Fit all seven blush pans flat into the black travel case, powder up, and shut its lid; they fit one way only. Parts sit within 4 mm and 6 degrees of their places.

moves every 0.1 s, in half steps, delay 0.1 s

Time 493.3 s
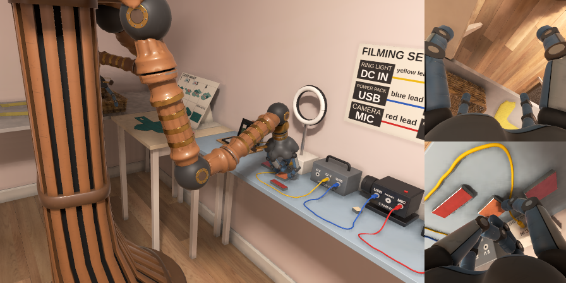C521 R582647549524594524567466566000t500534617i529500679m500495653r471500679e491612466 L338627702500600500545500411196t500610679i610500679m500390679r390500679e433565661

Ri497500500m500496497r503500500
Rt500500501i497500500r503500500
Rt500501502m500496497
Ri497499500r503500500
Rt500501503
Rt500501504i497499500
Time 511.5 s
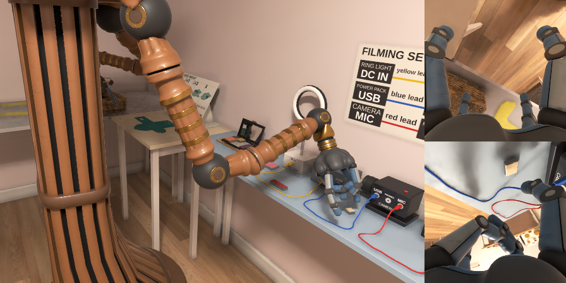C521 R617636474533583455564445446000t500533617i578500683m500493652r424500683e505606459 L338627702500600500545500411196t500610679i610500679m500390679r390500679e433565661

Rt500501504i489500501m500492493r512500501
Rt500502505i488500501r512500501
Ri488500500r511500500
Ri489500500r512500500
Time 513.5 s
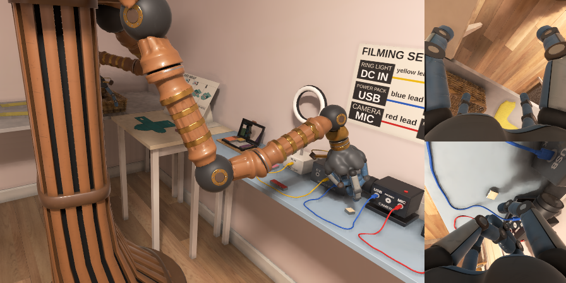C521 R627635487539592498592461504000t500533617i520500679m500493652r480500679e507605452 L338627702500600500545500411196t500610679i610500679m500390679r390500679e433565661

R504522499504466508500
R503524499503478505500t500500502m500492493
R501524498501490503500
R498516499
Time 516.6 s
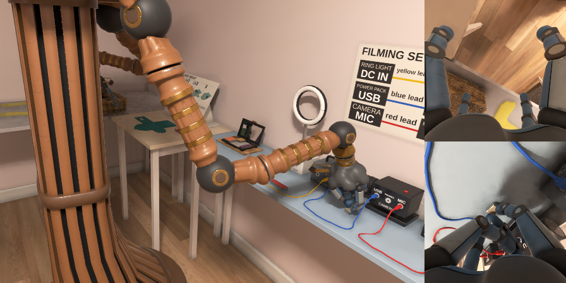C521 R628647488533594509590466526000t500533617i514500680m500494653r486500680e508604450 L338627702500600500545500411196t500610679i610500679m500390679r390500679e433565661

Rt500499500i494499497r507501497
R499496497i493499496
R499492497e504498493
R499486497e507496492
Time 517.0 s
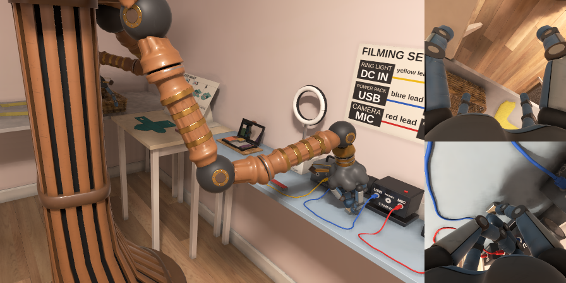C521 R628647488533594509590466526000t500533617i514500681m500494653r487500681e508604450 L338627702500600500545500411196t500610679i610500679m500390679r390500679e433565661

R499482497
R499478497502502501500
R499480497
R499488497500500500500
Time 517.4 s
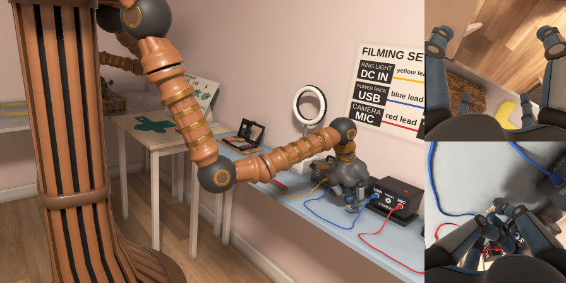C521 R628644488533594509590466525000t500532616i513500680m500493652r486500681e509603449 L338627702500600500545500411196t500610679i610500679m500390679r390500679e433565661

hold
hold
R489484503
R476472509
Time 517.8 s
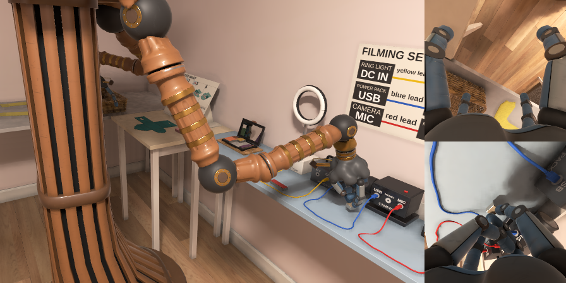C521 R628642488533594509591466525000t500532617i513500680m500493652r486500681e510603449 L338627702500600500545500411196t500610679i610500679m500390679r390500679e433565661

R460470525
R447474544
R439478562500498500500
R435484573500494500500
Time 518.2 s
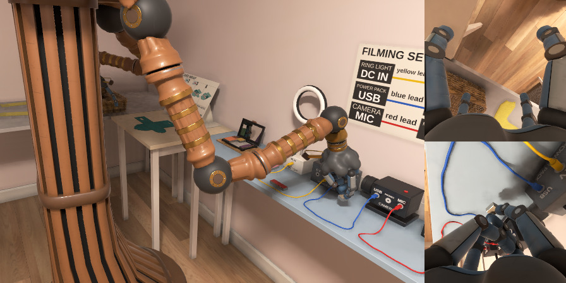C521 R620636494533594509590465525000t500532616i513500680m500493652r486500681e506606451 L338627702500600500545500411196t500610679i610500679m500390679r390500679e433565661

R434490577499494502500
R435494580499494502500e483508520
R437496580500492500500e485506518
R439496581500492500500
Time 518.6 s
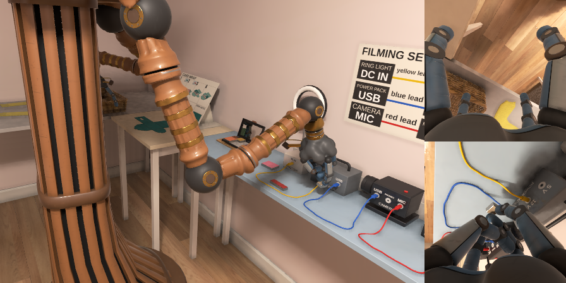C521 R606633511533594510589466529000t500532617i513500680m500493652r486500681e500609457 L338628702500600500545500411196t500610679i610500679m500390679r390500679e433565661

R438496583499492502500
R440496583501494503500
R442496584502494501500
R443498582500492500500
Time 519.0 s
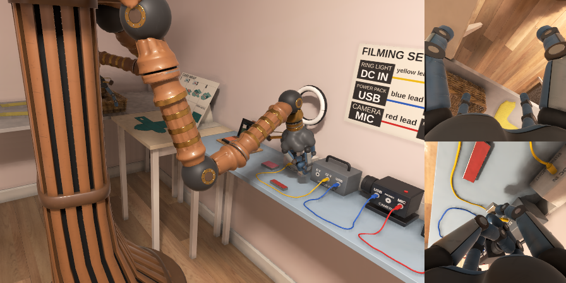C521 R593632530532594512588466534000t500532616i513500680m500493652r486500681e497610462 L338628702500600500545500411196t500610679i610500679m500390679r390500679e433565661

R442498584500492500500
R442498584502494501500e516494520
R444498585502494501500
R446498585500492500500
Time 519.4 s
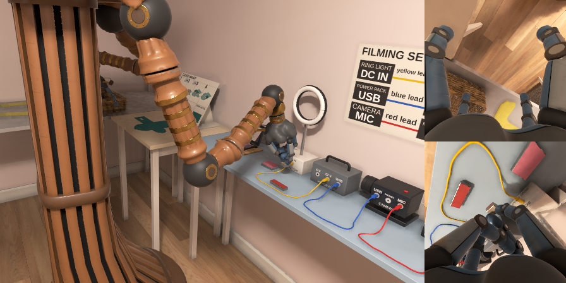C521 R580632550531594513586466538000t500532616i513500680m500493652r486500681e498609467 L338628702500600500545500411196t500610679i610500679m500390679r390500679e433565661

R445498587500492500500
R445500587502492501500
R448500586502492501500
R448498586502492501500e533480541
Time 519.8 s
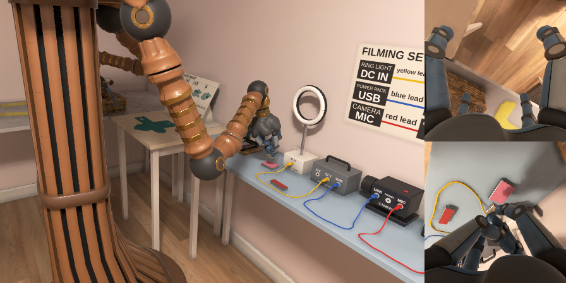C521 R569632570531594514584466543000t500532616i513500680m500493652r486500681e503607474 L338627702500600500545500411196t500610679i610500679m500390679r390500679e433565661

R450498587502492501500e533476545
R452500587502494501500e529476552
R451500589502492501500e525474557
R451500589502492501500e524472561
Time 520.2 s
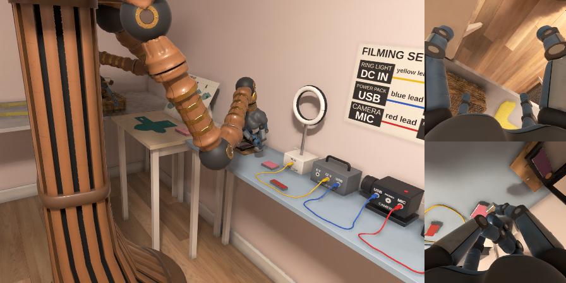C521 R559632587530594515582467547000t500532616i513500680m500493652r486500681e510602485 L338627702500600500545500411196t500610679i610500679m500390679r390500679e433565661

R453500590502492501500e521468564
R455502590502492501500e515466568
R457502591502494501500e510464571
R459504590502494501500e507462572
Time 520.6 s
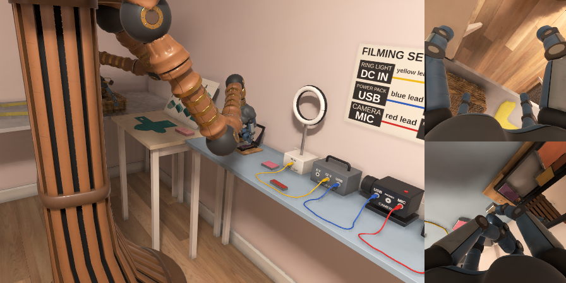C521 R549633608529594516579467551000t500532617i513500680m500493652r486500681e514595499 L338627702500600500545500411196t500610679i610500679m500390679r390500679e433565661

R466506583e502462568
R473510575e496466562
R480512559504498499500e494472551
R490512543
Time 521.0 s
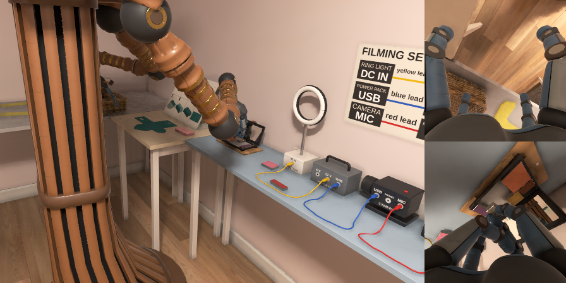C521 R541635628528595517578467553000t500532616i513500680m500493652r486500681e515587515 L338628702500600500545500411196t500610679i610500679m500390679r390500679e433565661

R499514527
R503514516
R503508505502500501500
R500502500
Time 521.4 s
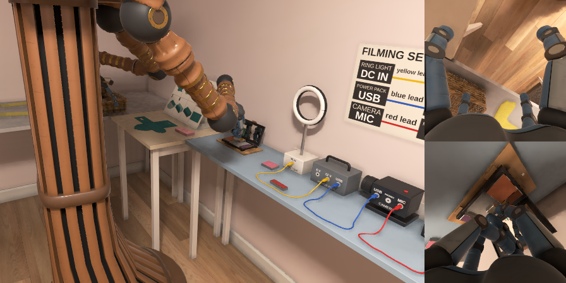C521 R539639637528594518578467554000t500532616i513500680m500493652r486500681e514583521 L338627702500600500545500411196t500610679i610500679m500390679r390500679e433565661

hold
hold
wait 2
R501500496
R501504496
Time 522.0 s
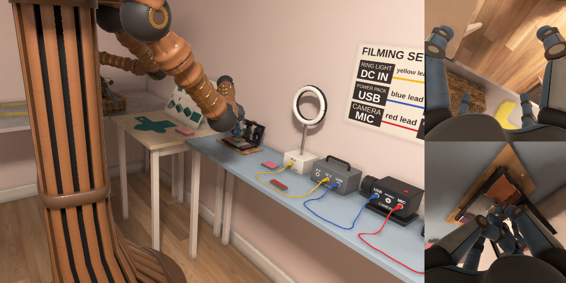C521 R539639638528594518578467553000t500532616i513500680m500493652r486500681e514583521 L338627702500600500545500411196t500610679i610500679m500390679r390500679e433565661

R499504496
R499504496
R499506497
R499508497
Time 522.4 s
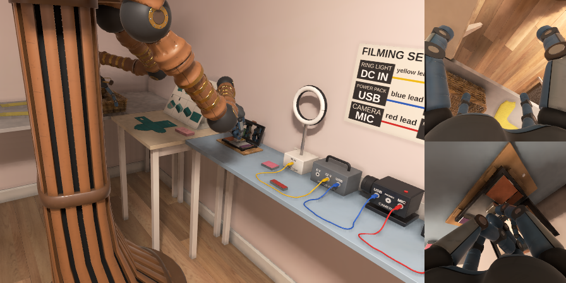C521 R539641637528594518578466553000t500532616i513500680m500493652r486500681e513584520 L338627702500600500545500411196t500610679i610500679m500390679r390500679e433565661

R499506497
R499506497
R500504500
hold
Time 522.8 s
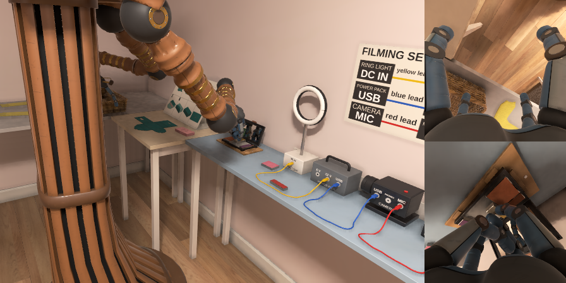C521 R539643637528594518578467553000t500532616i513500680m500493652r486500681e513584520 L338627702500600500545500411196t500610679i610500679m500390679r390500679e433565661

R500498500
R500498500
R500498500
hold
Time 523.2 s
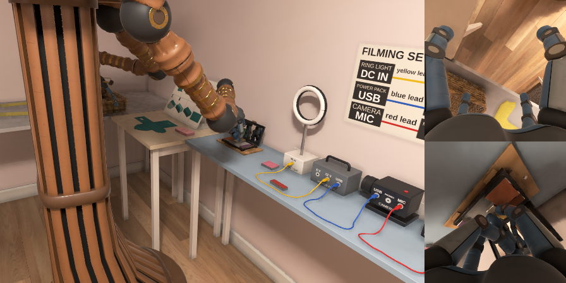C521 R539643638528594518578467553000t500532616i513500680m500493652r486500681e513584521 L338627702500600500545500411196t500610679i610500679m500390679r390500679e433565661

hold
hold
hold
hold
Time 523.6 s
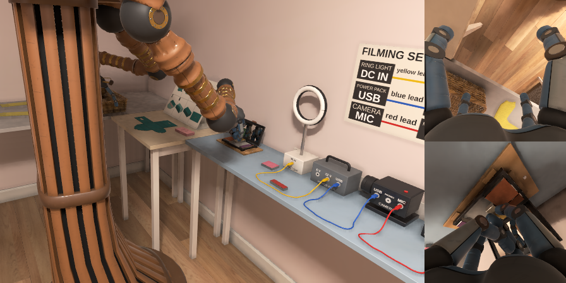C521 R539643638528594518578467553000t500532616i513499680m500493652r486500681e513584521 L338627702500600500545500411196t500610679i610500679m500390679r390500679e433565661

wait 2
R499496497i503500500m500496496r497500500
Rt500501502
Rt500501503
Rt500502504i503500500r497500500
Ri503500500r497500500
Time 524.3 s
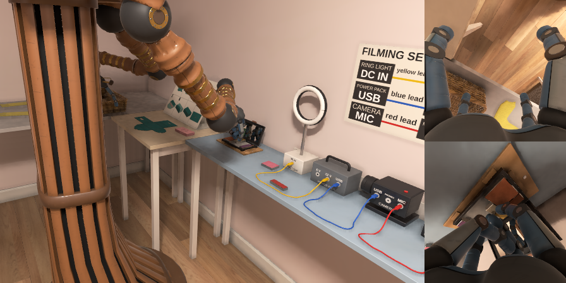C521 R539643638528594518578467553000t500533616i515499680m500493651r484500681e513584521 L338627702500600500545500411196t500610679i610500679m500390679r390500679e433565661

Rt500501504m500496497r497500500
Rt500500501i503500500m500496497r497500500
Rt500499500i503501500m500496497r497500500
Rr497500500
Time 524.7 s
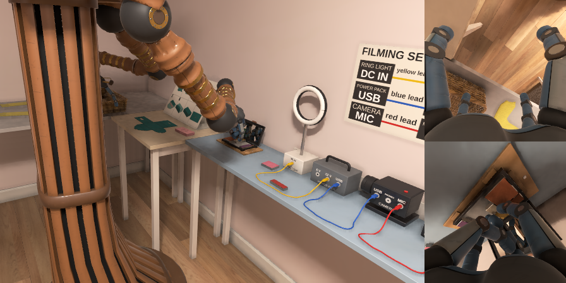C521 R539643638528594518578466553000t500533617i518499680m500495653r481500681e513584521 L338627702500600500545500411196t500610679i610500679m500390679r390500679e433565661

Rt500500501i503500500r497500500
Rt500501502i503500500m500496497r497500500
Ri503500500r497500500
R501496496t500502505i507500500m500492493r493500500
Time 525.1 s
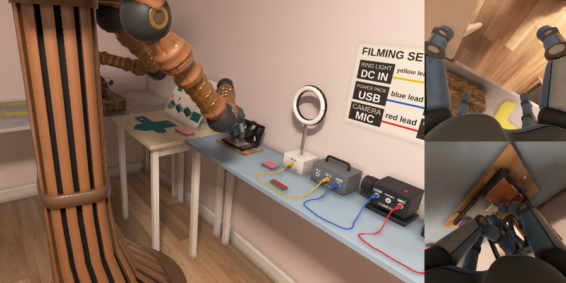C521 R539643638528594518578466553000t500533616i521500680m500494652r478500680e513584521 L338627702500600500545500411196t500610679i610500679m500390679r390500679e433565661

R504484489i507500500r493500500
R508470482500502500500i507500500r493500500
R515470469500514500500i506500499r493500499
R520476458500524500500t500500503r496500499
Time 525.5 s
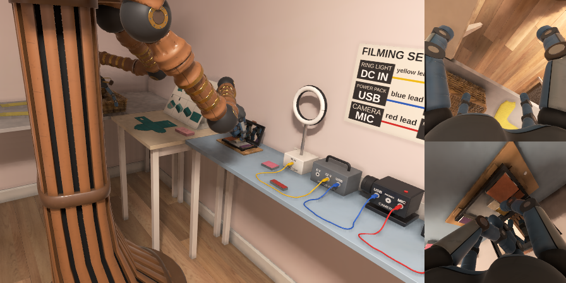C521 R540641637528594518578466553000t500534617i527500679m500494652r472500680e514584519 L338628702500600500545500411196t500610679i610500679m500390679r390500679e433565661

R524484453500532500500t500500502i503500500m500492493r498500499
R524490453498536499500
R523494455498536499500t500501503
R525494456500536500500t500501504m500492494e504502495
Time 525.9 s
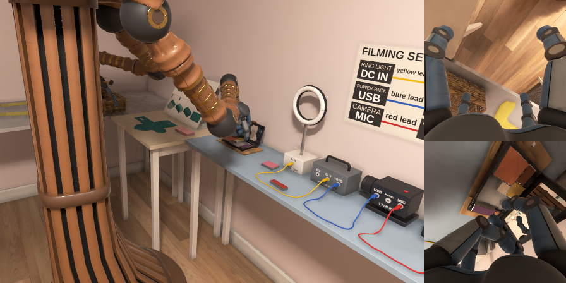C521 R545636627531594512588467534000t500533617i532500679m500493651r468500679e513587516 L338627702500600500545500411196t500610679i610500679m500390679r390500679e433565661

R523494455501536498500e504502493
R524496453499536497500t500501505
R524498453498536499500m500492493
R523498455498536499500
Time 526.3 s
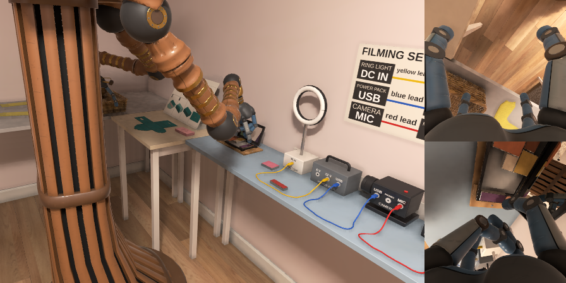C521 R550635618534594504593466512000t500533617i532500679m500494652r468500679e513589513 L338627702500600500545500411196t500610679i610500679m500390679r390500679e433565661

R523496455500536500500t500501503
R524498453500534500500t500500502
R527498452498536499500
R524500453498536499500t500501503
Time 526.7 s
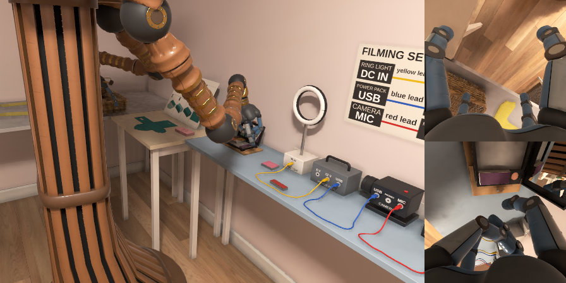C521 R556635607533594494593466483000t500533617i532500679m500494652r468500679e513591511 L338628702500600500545500411196t500610679i610500679m500390679r390500679e433565661

R523500455498536499500m500492493
R526500454499536497500t500502504m500492493
R525498456501534498500t500501505
R524500453500534500500t500501505
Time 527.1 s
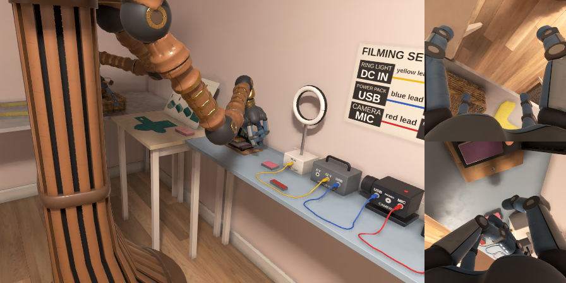C521 R562635597531594485584466459000t500533617i532500679m500493652r468500679e512591509 L338627702500600500545500411196t500610679i610500679m500390679r390500679e433565661

R524502453500536500500e510496495
R523502455498534499500t500501503e509498497
R520502465498528499500t500501502e491502508
R516504472500522500500e473508518
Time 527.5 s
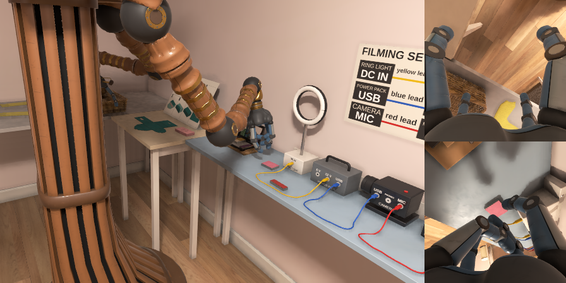C521 R567636587526594477571466438000t500533617i532500679m500493652r468500679e513592507 L338627702500600500545500411196t500610679i610500679m500390679r390500679e433565661

R514502477501520498500t500501503e455510527
R511508472499516497500e454512525
R514518465498508499500t500501505e468512506
R515522467
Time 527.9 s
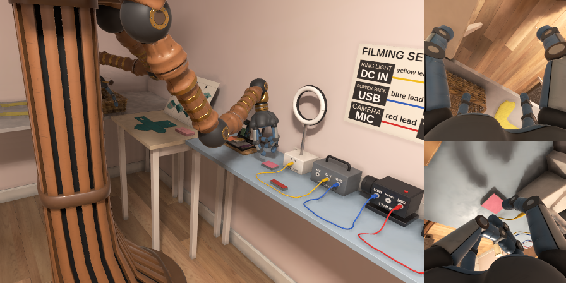C521 R570637581521594474560466428000t500533617i532500679m500493652r468500679e505595511 L338628702500600500545500411196t500610679i610500679m500390679r390500679e433565661

R509522480
R503516491t500501505
R501508496501502498500t500501503
Rt500501502
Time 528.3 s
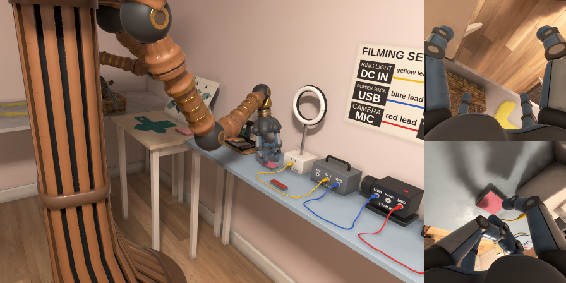C521 R573642576521594473559466427000t500533617i532500679m500493652r468500679e503597509 L338627702500600500545500411196t500610679i610500679m500390679r390500679e433565661

hold
Rt500501503
R499502497500498500500t500500502m500496497
R499508497t500501502
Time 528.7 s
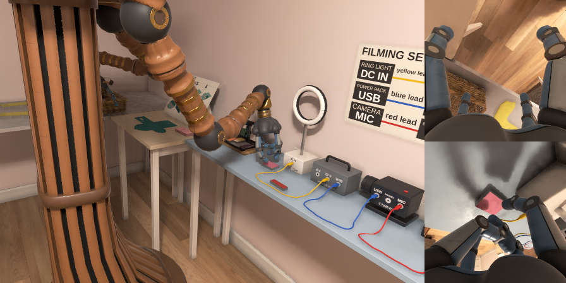C521 R573643576521594473559466427000t500533617i532500679m500493652r468500679e503597509 L338627702500600500545500411196t500610679i610500679m500390679r390500679e433565661

R498514499t500501503
R498514499500498500500t500501504
R501512498
R501508498t500500501m500496497
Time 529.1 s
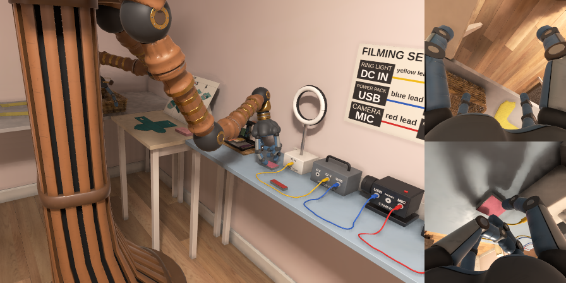C521 R573646577522594473560465428000t500533617i532500679m500494653r468500679e502597508 L338627702500600500545500411196t500610679i610500679m500390679r390500679e433565661

R499506497t500499500
hold
Rt500500501m500496496
Rt500501502m500496496
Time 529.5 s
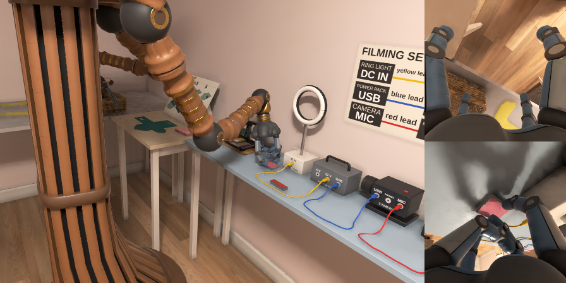C521 R573647577522594473560466428000t500532616i532500679m500493652r468500679e502598508 L338627702500600500545500411196t500610679i610500679m500390679r390500679e433565661

hold
Rt500501503i497500500r503500500
Rt500501504
Rt500501504
Rt500501505i497500500m500496497r503500500
Rt500500501i497500500m500496497r503500500
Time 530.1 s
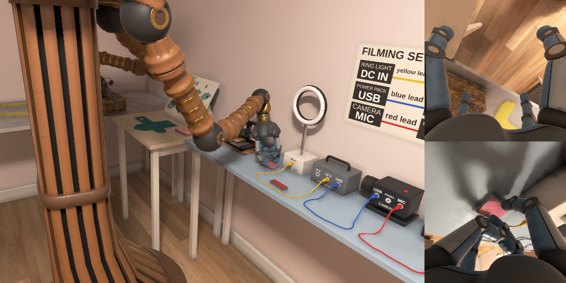C521 R573647577522594473560466428000t500533617i530500679m500494652r470500679e502598508 L338627702500600500545500411196t500610679i610500679m500390679r390500679e433565661

Rt500499500i497500500m500496497
Ri497500500r503500500
Rt500500501i497500500r503500500
Rt500501502m500496497r503499500
Ri497500500r503499500
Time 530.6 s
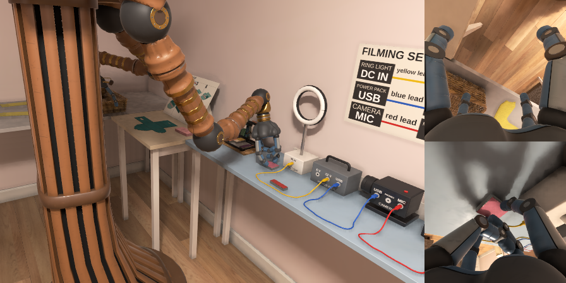C521 R573647577522594473560466428000t500532616i527500680m500493652r473500680e502598508 L338627702500600500545500411196t500610679i610500679m500390679r390500679e433565661

Rt500501503
Rt500501504r504499499
Ri495500499r505499499
R499498497t500501505i494500498r506499498
R499494497
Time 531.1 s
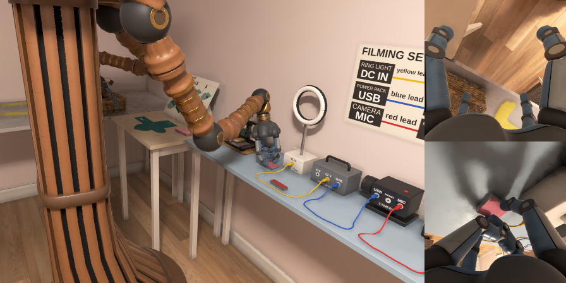C521 R573647577522594473560466428000t500533617i527500681m500494653r473500681e502598508 L338627702500600500545500411196t500610679i610500679m500390679r390500679e433565661

R499488497
R501482498
R501480498
R499478497
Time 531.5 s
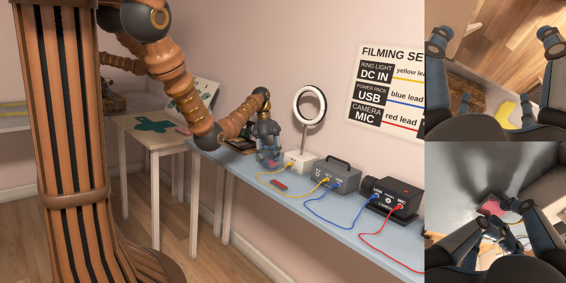C521 R573644577522594473560466428000t500534617i527500681m500495653r473499681e502597508 L338627702500600500545500411196t500610679i610500679m500390679r390500679e433565661

R499480497
hold
hold
hold
